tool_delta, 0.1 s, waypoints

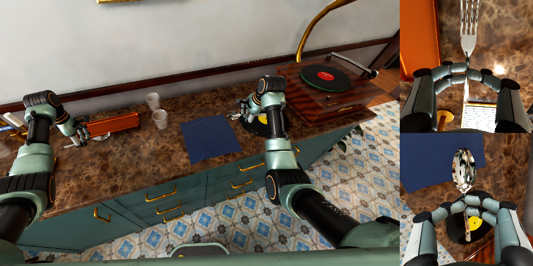R 209 537 541, -12 92 37, -3 -37 93, 0, tips 0 -11 130, 12 5 131, -12 5 131. L -514 594 429, 6 100 3, 35 1 -94, 1, tips 0 10 129, 12 -8 131, -12 -8 130. Base. Camera 1559, 0 78 63, 100 0 0

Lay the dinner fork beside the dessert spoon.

R500500500500500498501t500503499i500496498m500498499 L519497480499500499499t500494497i500505497m500505497 B500500499
